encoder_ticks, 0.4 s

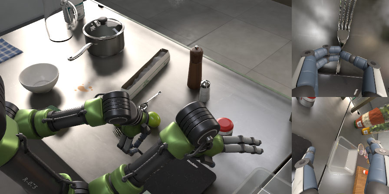R joints 26 13 115 19 -115 26, 587 -430 150, 70 -31 -65, 36 -63 69, 126, tips 0 -75 146, 12 74 147, -12 74 147. L joints -46 22 85 -30 -81 -136, 500 -137 18, -3 6 -100, 100 2 -3, 0, tips 0 7 128, 12 -8 130, -12 -9 131. Torso joints 676. Camera -15 -760 916, 51 56 -65, 72 -69 -3
2346,2201,3355,2259,740,2341,126,0,-75,146,12,74,147,-12,74,147,1520,2293,3015,1710,1123,502,0,0,7,128,12,-8,130,-12,-9,131,676

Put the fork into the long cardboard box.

2346,2201,3355,2259,740,2341,126,0,-75,146,12,74,147,-12,74,147,1502,2195,3261,1602,1137,709,1,0,0,124,12,-1,127,-12,-1,127,676
